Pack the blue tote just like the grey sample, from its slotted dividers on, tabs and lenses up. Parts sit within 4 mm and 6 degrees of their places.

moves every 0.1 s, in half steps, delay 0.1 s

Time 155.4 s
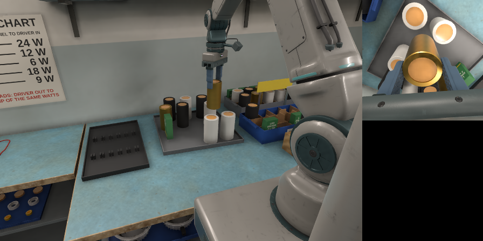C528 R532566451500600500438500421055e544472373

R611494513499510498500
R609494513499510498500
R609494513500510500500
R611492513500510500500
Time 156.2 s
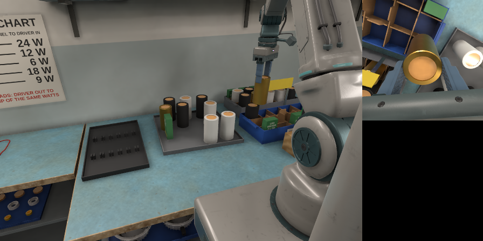C528 R580564457500600500428499430054e561473379

R609502511500508500500
R602518511499506498500
R589532509499506498500e532530536
R559538506e522526529
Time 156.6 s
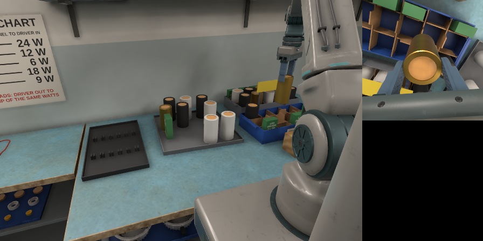C528 R604565460500600499425499434054e570478385

R527536504e512516517
R508520499502500499500e504508507
hold
hold
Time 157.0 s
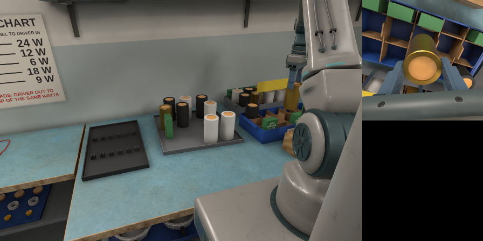C528 R612573461500600500423500436054e573482390

hold
hold
hold
R497508497
R496522495
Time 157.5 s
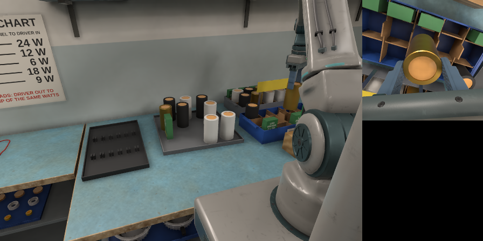C528 R612573461500600500423500436054e573482390

R497534497502500499500
R499542498
R499552498
R499560498
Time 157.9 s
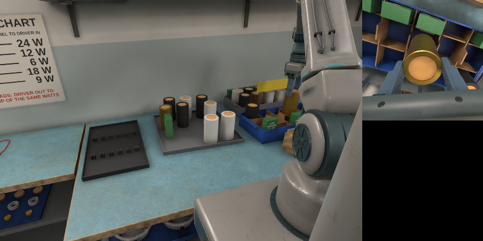C528 R612581460500600501423501436054e573484391

R500560500
R500552500
R500540500
R499528498
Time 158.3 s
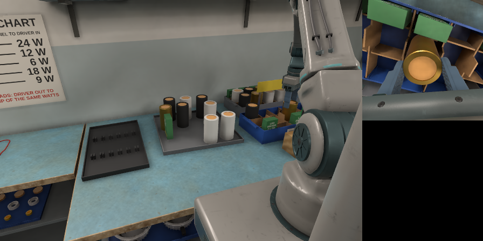C528 R612594460500600501423501436054e575488395

R502518499
R500512500
R500508500
hold
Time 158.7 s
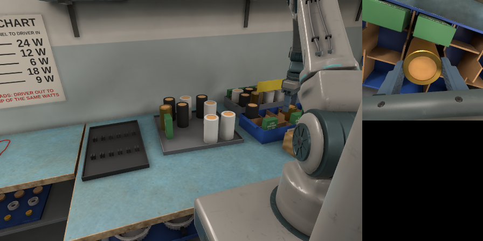C528 R612597460500600501423501436054e576490397

hold
R499508498500500500510
R499508498500500500508
R500506500
R500500500
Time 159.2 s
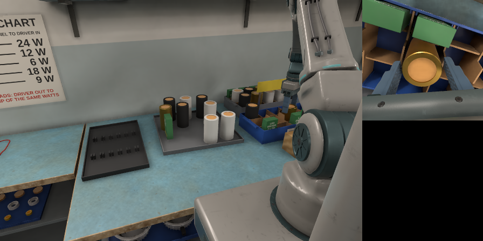C528 R612598460500600500423500436062e576491397

R500486500
R500462500
R494446500
R481442500
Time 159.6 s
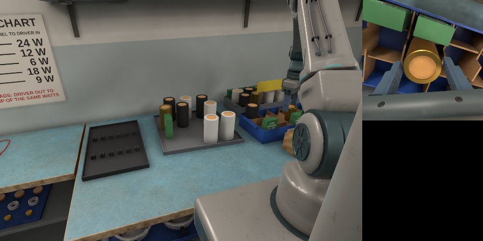C528 R612595460500600500423500436062e575489396

R455454496500504500482
R420470492500506500500
R396484491500508500500e441474479
R390494491500510500500e437480480
